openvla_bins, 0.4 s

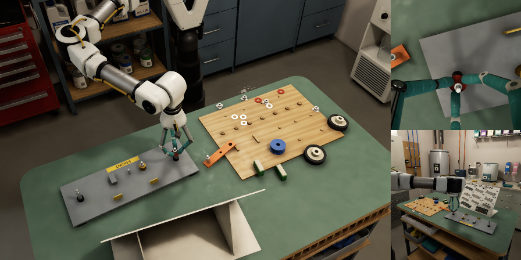R -68 73 1311, 2 68 73, -96 -19 21, 16, tips 0 -10 199, 15 8 199, -14 7 199. Base. Camera 1066, -2 -68 -73

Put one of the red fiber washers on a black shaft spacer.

128 136 136 128 128 128 0 128 128 128 128 128 128 128 128 128 128 128 128
